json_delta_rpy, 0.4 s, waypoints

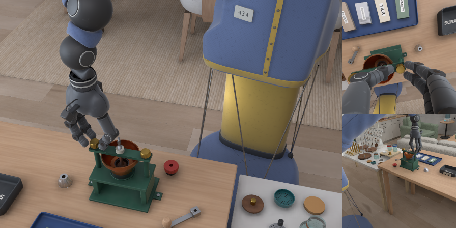R 752 -252 186, 0 1 -100, -11 -99 -1, 25, tips 0 -24 176, 15 23 178, -15 23 178. Camera 1332 227 925, -68 -31 -67, -41 91 0

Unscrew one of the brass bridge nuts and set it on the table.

{"arm": {"position": {"x": 2.1, "y": -1.1, "z": -0.1}, "rotation": {"roll": -0.4, "pitch": 0.2, "yaw": -45.7}, "grip": 0.17, "thumb": {"thumb_x": 0.0, "thumb_y": 0.1, "thumb_z": 0.0}, "index": {"index_x": 0.0, "index_y": 0.8, "index_z": 0.6}}}
